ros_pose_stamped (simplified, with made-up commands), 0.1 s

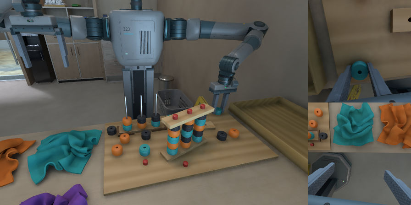R 434 -356 313, 0 0 -100, 0 -100 0, 128. L 385 419 28, -1 0 -100, 14 -99 0, 41. Base. Camera 1102 -14 495, -87 10 -48, 11 99 2
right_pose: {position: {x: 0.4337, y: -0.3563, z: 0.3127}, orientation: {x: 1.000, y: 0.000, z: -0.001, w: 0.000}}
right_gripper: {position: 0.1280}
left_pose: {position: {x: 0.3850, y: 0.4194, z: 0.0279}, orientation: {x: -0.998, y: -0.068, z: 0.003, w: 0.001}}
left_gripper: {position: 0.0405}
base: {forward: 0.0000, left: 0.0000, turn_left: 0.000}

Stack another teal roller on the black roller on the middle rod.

right_pose: {position: {x: 0.4337, y: -0.3562, z: 0.3127}, orientation: {x: 1.000, y: 0.000, z: 0.000, w: 0.000}}
left_pose: {position: {x: 0.3850, y: 0.4175, z: 0.0380}, orientation: {x: -0.998, y: -0.068, z: -0.001, w: 0.001}}
left_gripper: {position: 0.0305}
base: {forward: 0.0001, left: -0.0001, turn_left: 0.000}
